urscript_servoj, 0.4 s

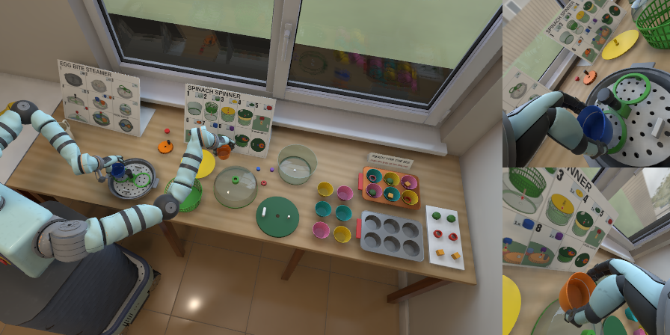R joints 63 43 -20 58 54 -93 65, 689 -401 172, -3 -3 -100, 87 -49 -1, 58, tips 13 5 104, 17 76 106, 4 75 105. L joints 92 31 -96 116 70 -98 142, 427 -9 93, 1 0 -100, -100 7 -1, 61, tips 13 -5 105, 17 -80 107, 3 -76 106. Torso joints 227. Base. Camera 26 -831 1354, 47 21 -86, 45 -89 3
servoj([1.1068, 0.7508, -0.3569, 1.0057, 0.9509, -1.6246, 1.1415]) # right
rq_move(71) # right
set_thumb([0.013, 0.005, 0.104]) # right
set_index([0.017, 0.076, 0.106]) # right
set_middle([0.004, 0.075, 0.105]) # right
servoj([1.6121, 0.5411, -1.6722, 2.0325, 1.2237, -1.7127, 2.4840]) # left
rq_move(63) # left
set_thumb([0.013, -0.005, 0.105]) # left
set_index([0.017, -0.080, 0.107]) # left
set_middle([0.003, -0.076, 0.106]) # left
set_torso([0.227])
set_base([0.000, 0.000, 0.0000])

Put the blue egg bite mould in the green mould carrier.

rq_move(118) # right
set_thumb([0.014, 0.014, 0.104]) # right
set_index([0.017, 0.072, 0.105]) # right
set_middle([0.003, 0.070, 0.105]) # right
servoj([1.5992, 0.5187, -1.6842, 2.0214, 1.1982, -1.7281, 2.5060]) # left
rq_move(110) # left
set_thumb([0.013, -0.010, 0.105]) # left
set_middle([0.003, -0.071, 0.105]) # left
set_base([0.000, 0.000, 0.0001])
